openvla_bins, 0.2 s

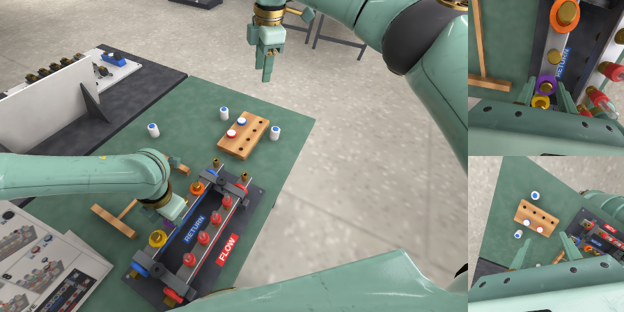R 77 -228 567, 0 60 80, 21 78 -59, 53. L -163 159 546, 0 62 79, 87 39 -31, 41. Base. Camera 631, 0 -61 -79

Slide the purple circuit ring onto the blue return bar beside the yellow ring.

128 128 128 128 128 128 122 128 133 134 128 128 128 72 128 128 128
